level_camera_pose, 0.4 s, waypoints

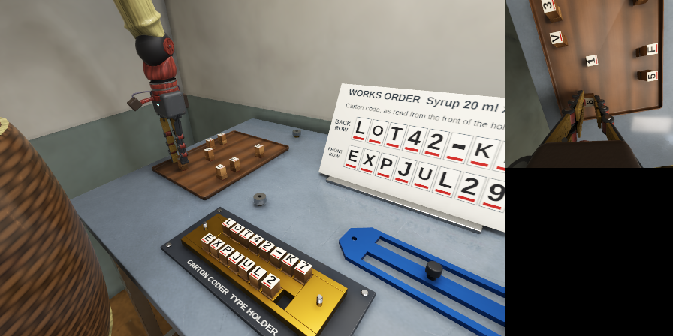R -228 324 682, 0 100 0, 63 0 -78, 19. Base. Camera 370, -4 49 87, 100 9 0
R443581420500600500563500422019 B500500500

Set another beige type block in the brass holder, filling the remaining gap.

R443580420500600500563500422011
